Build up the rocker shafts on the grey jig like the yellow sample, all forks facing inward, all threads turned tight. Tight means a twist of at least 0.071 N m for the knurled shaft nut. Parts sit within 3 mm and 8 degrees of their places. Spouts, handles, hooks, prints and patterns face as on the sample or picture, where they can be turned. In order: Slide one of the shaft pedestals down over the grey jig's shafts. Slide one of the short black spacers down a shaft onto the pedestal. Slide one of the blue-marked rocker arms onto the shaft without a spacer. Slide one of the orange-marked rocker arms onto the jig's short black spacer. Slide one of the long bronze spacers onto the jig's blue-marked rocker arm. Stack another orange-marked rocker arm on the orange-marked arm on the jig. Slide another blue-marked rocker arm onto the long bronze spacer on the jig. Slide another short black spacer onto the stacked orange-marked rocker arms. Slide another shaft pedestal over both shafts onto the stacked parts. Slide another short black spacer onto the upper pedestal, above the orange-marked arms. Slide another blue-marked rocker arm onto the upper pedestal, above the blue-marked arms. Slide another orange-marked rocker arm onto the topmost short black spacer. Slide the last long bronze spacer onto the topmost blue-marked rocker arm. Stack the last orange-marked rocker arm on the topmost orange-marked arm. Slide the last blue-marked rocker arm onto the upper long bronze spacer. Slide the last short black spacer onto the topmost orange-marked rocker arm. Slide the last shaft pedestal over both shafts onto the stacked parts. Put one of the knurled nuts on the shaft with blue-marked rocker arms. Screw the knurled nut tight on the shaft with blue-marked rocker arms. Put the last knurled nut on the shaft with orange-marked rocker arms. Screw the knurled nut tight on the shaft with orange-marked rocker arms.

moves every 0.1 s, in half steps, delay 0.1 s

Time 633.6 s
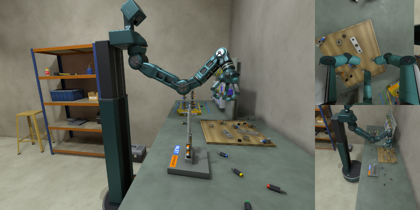C513 R589542442480598498451492587038t500473637i524514637m476514636e545525477

R500540500e500540500
R500540500e500540500
R500540500e500540500
R500540500e500540500
R500538500e500540500
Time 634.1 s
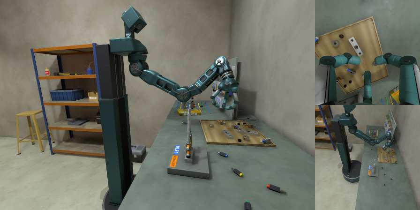C513 R589553442480598498451492587038t500473637i524514637m476514636e545536477

R500540500e500540500
R500538500e500538500
R500536500e500538500
R500532500e502536498
R500524500e504530499
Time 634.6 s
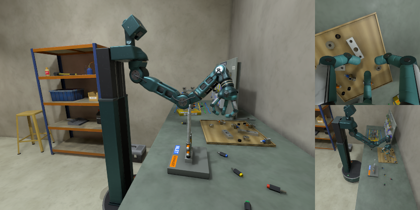C513 R589564442480598498451492587038t500473637i524514637m476514636e545549477

R500516500e502518498
hold
hold
R521498518500492498500
R546494537503482494500
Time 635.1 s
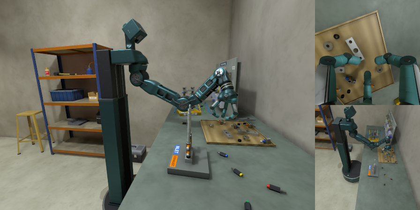C513 R591566443481598498449492586038t500473637i524514637m476514636e546550477

R569490553504474491500
R582490564504470489500
R587490569504468487500
R585494568504468487500
R585502568504468487500
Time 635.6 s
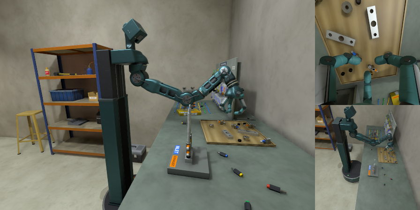C513 R610564458490599498429494570038t500473637i524514637m476514636e551544484

R583516566504470487500
R573544556504474489500
R555570543504478491500
R531578522
R509568506501496496500
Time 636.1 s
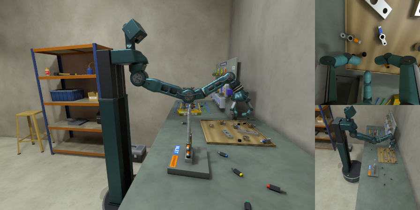C513 R629574473499600500414499551038t500473637i524514637m476514636e554540491

R500542498
hold
hold
hold
hold
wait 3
